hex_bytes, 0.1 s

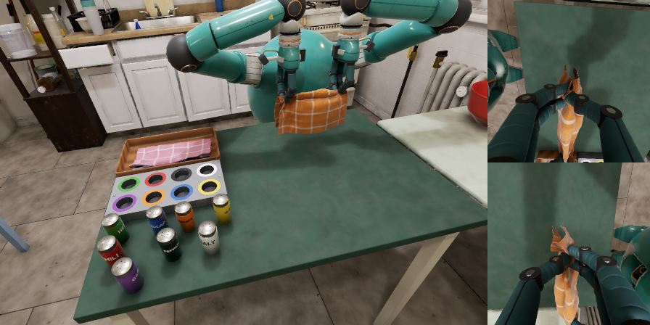R 110 319 721, -1 100 0, -21 0 98, 0, tips 0 -5 146, 12 5 147, -12 5 148. L 278 319 753, 0 100 -1, 21 -1 -98, 0, tips 0 3 141, 12 -7 145, -12 -7 145. Base. Camera 480, -4 61 79, 100 6 0

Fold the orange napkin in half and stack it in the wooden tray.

85585A800800800800FFF8008008008008008008008008007A47A08008077F4800FFF800800800800800800800800800800800800
